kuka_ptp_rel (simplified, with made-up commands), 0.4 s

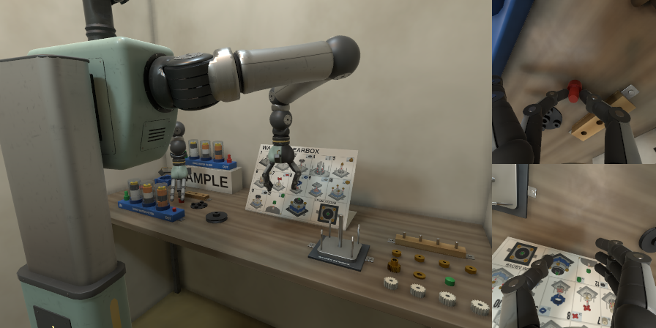R joints 108 59 -120 115 -73 2 43, 459 -325 984, 0 -1 -100, -20 98 -1, 66, tips 0 -43 145, 23 41 146, 0 42 146, -23 41 146. L joints 87 26 -119 75 -61 9 -13, 574 196 853, -7 -3 -100, 90 43 -7, 15, tips 0 17 145, 23 -102 129, 0 -15 146, -23 -102 130. Torso joints 815. Base. Camera -486 -590 1291, 90 38 -22, 38 -92 -3

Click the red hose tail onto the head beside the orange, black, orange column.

R: PTP_REL {A1 0.03, A2 0.07, A3 0.00, A4 0.11, A5 -0.02, A6 -0.04, A7 0.04}
R: GRIP(66.2)
L: PTP_REL {A1 2.76, A2 1.38, A3 1.21, A4 3.08, A5 -2.54, A6 0.47, A7 1.06}
L: GRIP(0.0)
L: SET_thumb({thumb_x 0.0, thumb_y -3.3, thumb_z -0.9})
L: SET_index({index_x 0.0, index_y 7.3, index_z 5.7})
L: SET_middle({middle_x 0.0, middle_y 2.0, middle_z -0.9})
L: SET_ring({ring_x 0.0, ring_y 7.6, ring_z 6.1})
